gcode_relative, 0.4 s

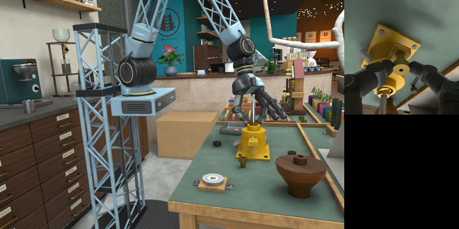R 569 -124 105, 17 -27 -95, 91 41 5, 21, tips 0 -24 175, 30 106 171, 0 20 178, -30 104 172. Camera 544 -1109 349, -28 94 -21, 96 27 -6

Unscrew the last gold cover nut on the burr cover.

G91 G1 X-0.8 Y-0.6 Z0.3 A-0.2 B0.3 C28.0 S6.5
M100 (index) 0.0 -6.3 3.0
M100 (ring) 0.0 -4.0 1.6
